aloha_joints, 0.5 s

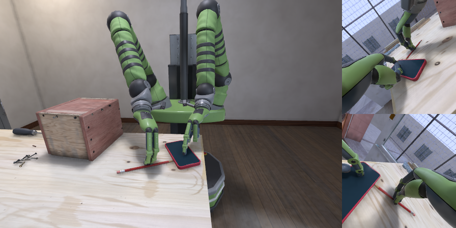R joints -13 39 -1 108 25 -17 -54, 724 -75 21, 32 -3 -95, 85 46 27, 0, tips 15 37 146, 23 47 143, 6 45 143. L joints -53 43 -41 132 2 -36 5, 604 65 -3, 35 -4 -94, -91 22 -35, 0, tips 35 -91 108, 29 -116 145, 5 -30 68. Torso joints 339. Camera 1157 58 329, -93 -12 -34, -12 99 -3
[-0.930, 0.743, -0.723, 2.295, 0.041, -0.634, 0.096, 0.00, 0.035, -0.091, 0.108, 0.029, -0.116, 0.145, 0.005, -0.030, 0.068, -0.235, 0.673, -0.023, 1.878, 0.432, -0.299, -0.945, 0.00, 0.015, 0.037, 0.146, 0.023, 0.047, 0.143, 0.006, 0.045, 0.143, 0.339]

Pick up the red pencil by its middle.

[-0.941, 0.727, -0.733, 2.287, 0.041, -0.595, 0.085, 0.00, 0.035, -0.091, 0.108, 0.029, -0.114, 0.145, 0.005, -0.030, 0.068, -0.389, 0.701, -0.238, 1.770, 0.596, -0.056, -0.968, 0.20, 0.014, 0.021, 0.146, 0.024, 0.062, 0.144, 0.006, 0.061, 0.144, 0.339]
